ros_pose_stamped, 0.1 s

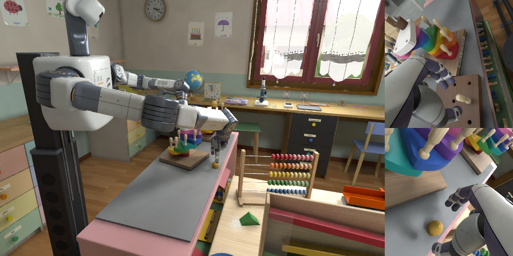R 591 34 866, -1 0 -100, -8 100 0, 67, tips 15 6 124, 24 88 126, 6 88 126, -10 41 66, -21 39 60. L 401 309 917, 0 0 -100, -8 100 0, 38, tips 15 -20 124, 24 -73 125, 7 -73 125, -10 -41 66, -21 -39 60. Base. Camera 513 -939 1322, -3 95 -32, 100 3 1
right_pose: {position: {x: 0.5907, y: 0.0342, z: 0.8661}, orientation: {x: 0.040, y: -0.999, z: 0.000, w: 0.003}}
right_gripper: {position: 0.0671}
right_thumb: {thumb_x: 0.0152, thumb_y: 0.0056, thumb_z: 0.1244}
right_index: {index_x: 0.0237, index_y: 0.0878, index_z: 0.1256}
right_middle: {middle_x: 0.0062, middle_y: 0.0876, middle_z: 0.1258}
right_ring: {ring_x: -0.0095, ring_y: 0.0406, ring_z: 0.0655}
right_little: {little_x: -0.0214, little_y: 0.0391, little_z: 0.0595}
left_pose: {position: {x: 0.4011, y: 0.3085, z: 0.9174}, orientation: {x: -0.038, y: 0.999, z: 0.000, w: 0.000}}
left_gripper: {position: 0.0382}
left_thumb: {thumb_x: 0.0151, thumb_y: -0.0200, thumb_z: 0.1242}
left_index: {index_x: 0.0241, index_y: -0.0734, index_z: 0.1251}
left_middle: {middle_x: 0.0066, middle_y: -0.0731, middle_z: 0.1250}
left_ring: {ring_x: -0.0099, ring_y: -0.0407, ring_z: 0.0656}
left_little: {little_x: -0.0210, little_y: -0.0392, little_z: 0.0596}
base: {forward: 0.0000, left: 0.0000, turn_left: 0.000}

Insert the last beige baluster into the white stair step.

right_pose: {position: {x: 0.5907, y: 0.0341, z: 0.8665}, orientation: {x: 0.040, y: -0.999, z: 0.000, w: 0.003}}
right_gripper: {position: 0.0669}
right_thumb: {thumb_x: 0.0153, thumb_y: 0.0055, thumb_z: 0.1244}
right_index: {index_x: 0.0238, index_y: 0.0877, index_z: 0.1256}
right_middle: {middle_x: 0.0062, middle_y: 0.0875, middle_z: 0.1258}
right_ring: {ring_x: -0.0095, ring_y: 0.0407, ring_z: 0.0657}
right_little: {little_x: -0.0211, little_y: 0.0392, little_z: 0.0591}
left_pose: {position: {x: 0.4011, y: 0.3085, z: 0.9124}, orientation: {x: -0.038, y: 0.999, z: 0.000, w: 0.001}}
left_gripper: {position: 0.0297}
left_thumb: {thumb_x: 0.0151, thumb_y: -0.0250, thumb_z: 0.1242}
left_index: {index_x: 0.0241, index_y: -0.0693, index_z: 0.1251}
left_middle: {middle_x: 0.0066, middle_y: -0.0681, middle_z: 0.1250}
left_ring: {ring_x: -0.0099, ring_y: -0.0407, ring_z: 0.0651}
left_little: {little_x: -0.0216, little_y: -0.0393, little_z: 0.0590}
base: {forward: 0.0001, left: 0.0000, turn_left: 0.000}
